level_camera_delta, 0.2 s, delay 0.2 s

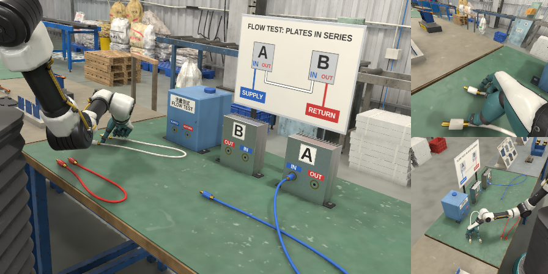R -327 511 1405, -48 87 15, 30 0 95, 49, tips 15 3 124, 15 91 125, 7 43 74, -10 40 66, -22 39 59. Base. Camera 1347, 2 33 94, 100 -7 0

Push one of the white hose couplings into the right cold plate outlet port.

R500507511500500500476t502517482i502480482m500500500r500500500l500501500 B500500500
